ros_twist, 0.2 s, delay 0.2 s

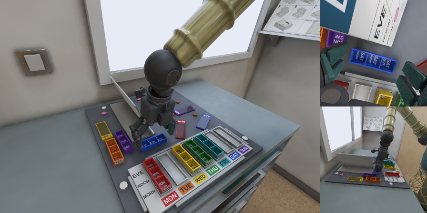R 689 -52 56, 15 -5 -99, -33 -94 0, 102. Base. Camera 447 229 398, 52 -67 -53, -77 -64 4

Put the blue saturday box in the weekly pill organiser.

twist: {linear: {x: 0.001, y: -0.001, z: -0.056}, angular: {x: 0.00, y: 0.00, z: 0.00}}
gripper: {position: 0.102}
cmd_vel: {linear: {x: 0.000, y: 0.000}, angular: {z: 0.00}}
